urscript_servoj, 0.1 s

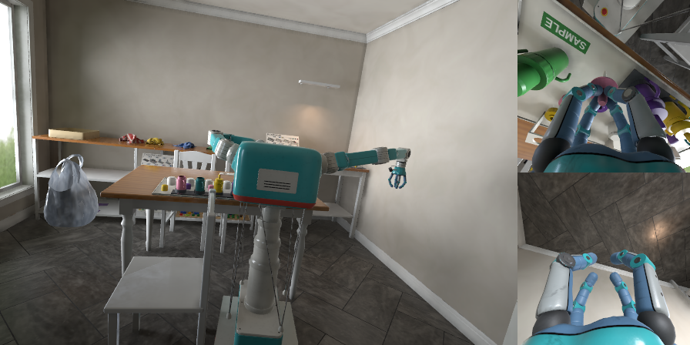R joints 67 98 -77 35 110 -93 -28, 306 -802 193, -1 1 -100, 95 -32 -1, 31, tips 0 -22 123, 22 0 123, 0 22 123, -22 0 123. L joints 92 43 -72 125 -85 88 -83, 329 87 143, 1 -1 -100, -100 6 -1, 9, tips 0 10 123, 11 0 124, 0 -12 124, -11 0 123. Torso joints 356. Base. Camera -1401 133 509, 98 -3 -19, -1 -99 12
servoj([1.1761, 1.7128, -1.3384, 0.6152, 1.9147, -1.6193, -0.4884]) # right
rq_move(192) # right
set_thumb([0.000, -0.022, 0.123]) # right
set_index([0.022, 0.000, 0.123]) # right
set_middle([0.000, 0.022, 0.123]) # right
set_ring([-0.022, 0.000, 0.123]) # right
servoj([1.5980, 0.7486, -1.2549, 2.1734, -1.4844, 1.5371, -1.4513]) # left
rq_move(238) # left
set_thumb([0.000, 0.010, 0.123]) # left
set_index([0.011, 0.000, 0.124]) # left
set_middle([0.000, -0.012, 0.124]) # left
set_ring([-0.011, 0.000, 0.123]) # left
set_torso([0.356])
set_base([0.000, 0.000, 0.0000])

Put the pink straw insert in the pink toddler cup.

servoj([1.1699, 1.7144, -1.3394, 0.6217, 1.9197, -1.6137, -0.4856]) # right
servoj([1.6841, 0.8024, -1.1754, 2.1615, -1.3407, 1.5899, -1.4756]) # left
rq_move(255) # left
set_thumb([0.000, 0.004, 0.121]) # left
set_index([0.002, 0.000, 0.120]) # left
set_middle([0.000, -0.004, 0.120]) # left
set_ring([-0.004, 0.000, 0.119]) # left
set_torso([0.358])
